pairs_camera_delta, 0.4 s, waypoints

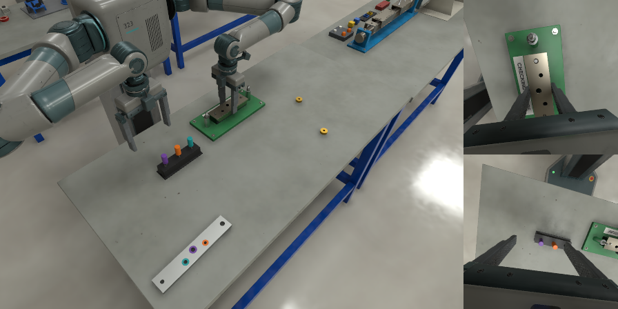R -251 -64 953, 1 66 75, 63 -59 51, 128. L -14 -191 1229, 1 66 75, 71 53 -47, 53. Base. Camera 843, 0 -66 -75

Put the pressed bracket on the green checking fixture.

R: position x=+0 y=+0 z=+0 rotation rx=+0.0 ry=+0.0 rz=+0.0 | L: position x=+0 y=+0 z=+1 rotation rx=+0.1 ry=+0.3 rz=+0.4 grip=+13 | base forward=+0 left=+0 turn_left=+0.0
